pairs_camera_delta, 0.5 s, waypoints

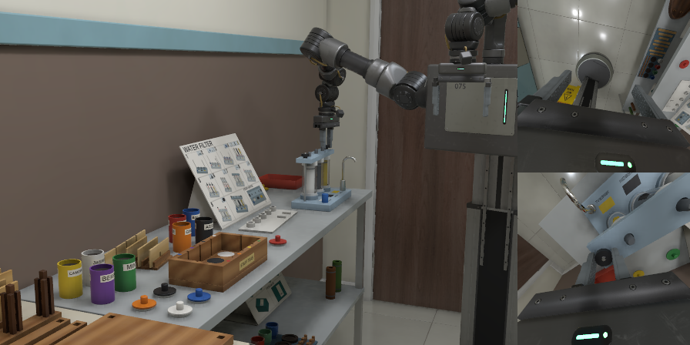R 270 -109 2525, 1 99 17, -71 12 -69, 28. L 512 -156 1601, 1 99 17, -90 -7 44, 110. Base. Camera 528, 0 -99 -17

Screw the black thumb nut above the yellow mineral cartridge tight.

R: position x=+0 y=-1 z=+0 rotation rx=+0.1 ry=+62.2 rz=+10.7 grip=-28 | L: position x=+0 y=+0 z=-1 | base forward=+0 left=+0 turn_left=+0.0
